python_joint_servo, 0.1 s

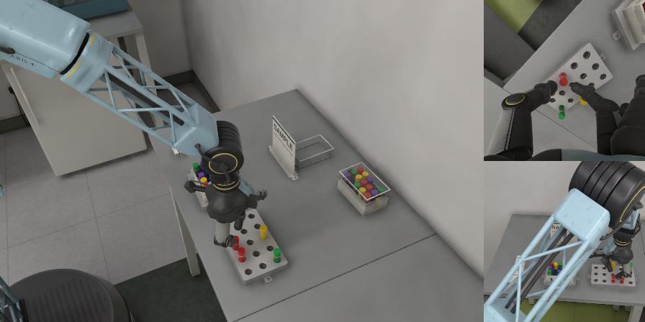R joints 55 46 22 98 -21 39 -61, 613 -432 91, 5 3 -100, 79 61 6, 25, tips 0 -25 176, 30 124 157, 0 23 178, -30 122 159. Torso joints 582. Base. Camera 349 -1009 910, 34 65 -68, 86 -50 -5
arm.servo_j([0.965, 0.806, 0.392, 1.706, -0.362, 0.686, -1.069])
arm.gripper.move(0.025)
arm.move_thumb(0.000, -0.025, 0.176)
arm.move_index(0.030, 0.124, 0.157)
arm.move_middle(0.000, 0.023, 0.178)
arm.move_ring(-0.030, 0.122, 0.159)
torso.move(0.582)
base.move(0.000, 0.000, 0.000)

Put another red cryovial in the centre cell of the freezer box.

arm.servo_j([0.958, 0.827, 0.382, 1.706, -0.370, 0.664, -1.065])
arm.move_ring(-0.030, 0.126, 0.156)
